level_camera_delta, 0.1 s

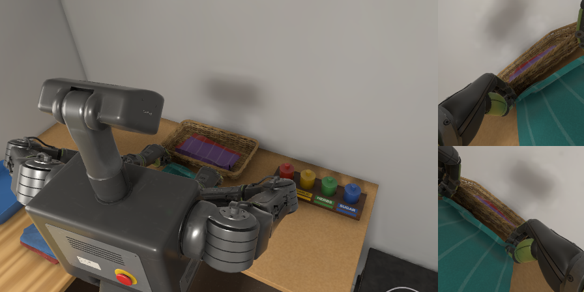R -80 943 864, 18 88 44, 35 -48 80, 0, tips 16 43 123, 22 57 125, 4 56 124, -13 52 122, -28 54 110. L -251 942 976, 26 89 38, -49 46 -74, 0, tips 15 -47 121, 22 -56 125, 4 -52 123, -12 -50 121, -28 -52 109. Base. Camera 971, -3 66 75, 100 5 0

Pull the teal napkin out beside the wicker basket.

R503503505492500504501t501516493i499488495m500496498r500500500l500500500 L501504502492500504500t502487494i498512495m500502499r500500500l500499500
